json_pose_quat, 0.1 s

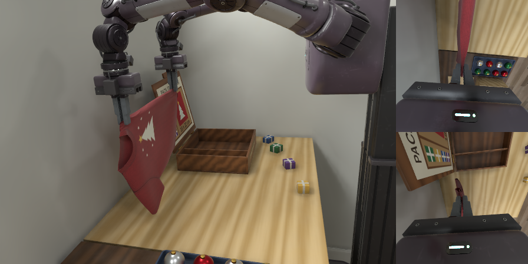R 609 -47 365, 0 1 -100, -100 0 0, 4. L 609 344 366, 0 0 -100, -100 0 0, 7. Base. Camera 184 1066 604, 28 -90 -33, -96 -27 -8
{"right": {"position": [0.609, -0.047, 0.365], "rotation": [0.000, -0.709, 0.705, 0.004], "gripper": 0.004}, "left": {"position": [0.609, 0.344, 0.366], "rotation": [0.001, 0.708, -0.706, 0.000], "gripper": 0.007}, "base": [0.000, 0.000, 0.000]}

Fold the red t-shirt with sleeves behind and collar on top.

{"right": {"position": [0.593, -0.047, 0.354], "rotation": [-0.005, -0.709, 0.705, -0.001], "gripper": 0.006}, "left": {"position": [0.593, 0.343, 0.356], "rotation": [-0.002, 0.711, -0.703, 0.000], "gripper": 0.006}}
